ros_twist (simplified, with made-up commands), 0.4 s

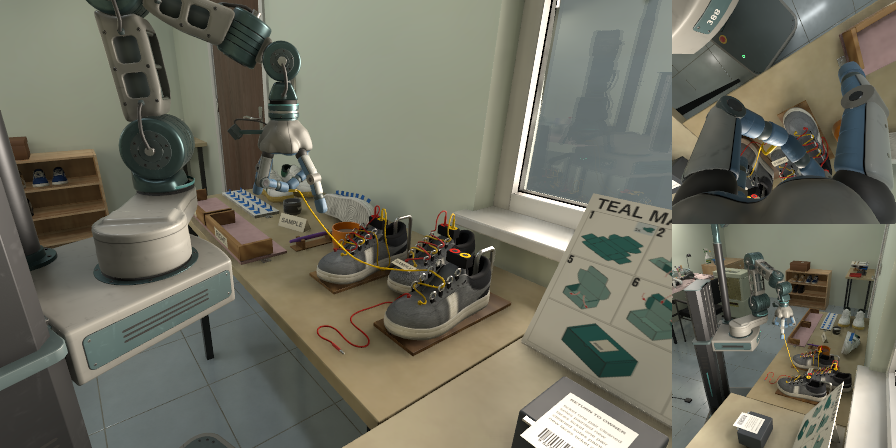R 343 -54 226, 0 0 -100, 100 -9 0, 0, tips 0 -7 128, 97 0 156, 0 8 128, -97 0 155. Base. Camera -229 -583 456, 77 54 -35, 58 -82 0

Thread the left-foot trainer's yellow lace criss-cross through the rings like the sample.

twist: {linear: {x: 0.062, y: -0.189, z: -0.029}, angular: {x: -0.01, y: 0.01, z: -1.56}}
gripper: {position: 0.000}
thumb: {thumb_x: 0.000, thumb_y: 0.002, thumb_z: -0.004}
index: {index_x: 0.000, index_y: 0.000, index_z: 0.000}
middle: {middle_x: 0.000, middle_y: -0.002, middle_z: -0.005}
ring: {ring_x: 0.000, ring_y: 0.000, ring_z: 0.000}
cmd_vel: {linear: {x: 0.000, y: 0.000}, angular: {z: 0.000}}
